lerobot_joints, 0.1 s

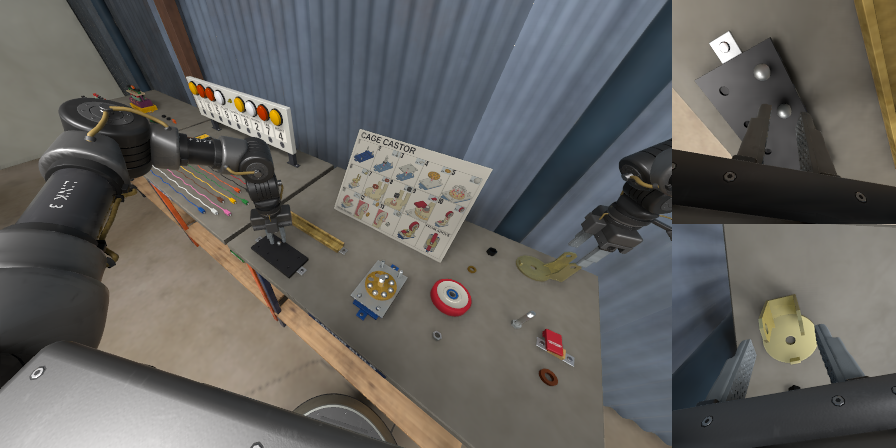R joints 101 31 -140 37 -68 40 18, 635 -534 109, 0 0 -100, -99 15 0, 60. L joints 100 36 -121 95 -64 6 -6, 540 310 43, 0 0 -100, 43 -90 0, 27. Torso joints 738. Base. Camera 128 19 595, 68 16 -72, 23 -97 0
{"right_j1.pos": 100.8, "right_j2.pos": 31.4, "right_j3.pos": -140.0, "right_j4.pos": 36.9, "right_j5.pos": -68.0, "right_j6.pos": 40.2, "right_j7.pos": 18.2, "right_grip.pos": 55, "left_j1.pos": 100.3, "left_j2.pos": 36.1, "left_j3.pos": -121.3, "left_j4.pos": 95.3, "left_j5.pos": -64.4, "left_j6.pos": 6.2, "left_j7.pos": -6.2, "left_grip.pos": 24, "t1.pos": 738.1, "forward.pos": 0.0, "left.pos": 0.0, "turn_left.pos": 0.0}

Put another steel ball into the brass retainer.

{"right_j1.pos": 100.9, "right_j2.pos": 31.5, "right_j3.pos": -139.9, "right_j4.pos": 37.1, "right_j5.pos": -68.1, "right_j6.pos": 40.1, "right_j7.pos": 18.2, "right_grip.pos": 55, "left_j1.pos": 98.8, "left_j2.pos": 35.9, "left_j3.pos": -121.5, "left_j4.pos": 94.6, "left_j5.pos": -63.4, "left_j6.pos": 5.1, "left_j7.pos": -6.5, "left_grip.pos": 24, "t1.pos": 738.1, "forward.pos": 0.0, "left.pos": 0.0, "turn_left.pos": 0.0}
